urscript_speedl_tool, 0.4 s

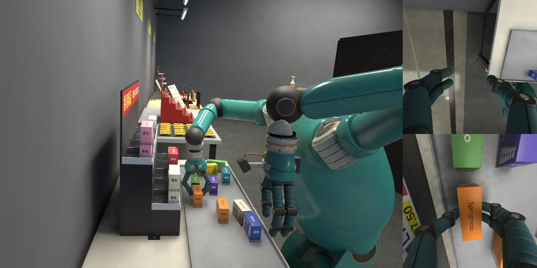R 14 518 1244, 10 99 1, 99 -10 10, 33, tips 0 -25 146, 12 25 147, -12 25 147. L 163 301 600, 0 100 0, -11 0 99, 62, tips 0 40 145, 12 -39 146, -12 -39 146. Base. Camera 1293, 1 21 98, 100 -6 0

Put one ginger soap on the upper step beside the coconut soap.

speedl(in_tool([0.000, 0.010, -0.093, 0.00, -0.02, 0.16]), a=5) # right
rq_move(220) # right
set_thumb([0.000, 0.017, -0.006]) # right
set_index([0.000, -0.013, -0.005]) # right
set_middle([0.000, -0.012, -0.004]) # right
speedl(in_tool([0.000, 0.000, 0.000, 0.00, 0.00, 0.00]), a=5) # left
rq_move(130) # left
set_thumb([0.000, 0.000, 0.000]) # left
set_index([0.000, 0.000, 0.000]) # left
set_middle([0.000, 0.000, 0.000]) # left
set_base([0.000, 0.000, 0.000])
